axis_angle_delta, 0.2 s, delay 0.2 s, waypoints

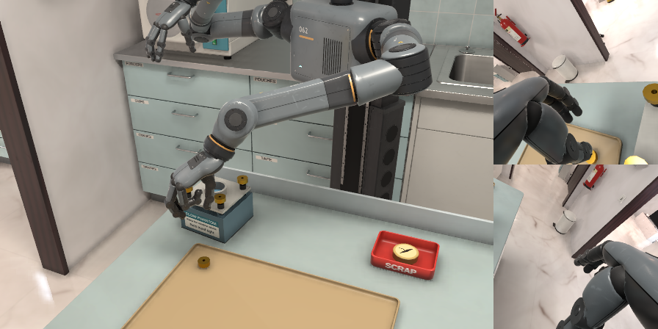R 476 -225 1187, 1 0 -100, 100 0 1, 96, tips 17 -13 122, 29 106 123, 6 107 125, -18 107 121. L 711 204 992, -1 -1 -100, -95 32 1, 40, tips 17 -19 123, 26 -75 124, 6 -75 124, -13 -40 66. Base. Camera 1141 962 1570, -53 -70 -49, -78 62 -3

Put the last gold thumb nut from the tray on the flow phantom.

right position: 0.1 0.0 0.0; rotation: 0.14 0.99 -0.04 0.4; thumb: 0.0 0.0 0.0
left position: 0.9 1.8 -4.0; rotation: 0.02 -0.04 1.00 14.5; gripper: 4.0; thumb: 0.0 0.0 0.0; index: 0.0 0.0 0.0; middle: 0.0 0.0 0.0; ring: 0.0 0.0 0.0
base: 0.0 0.0 0.0
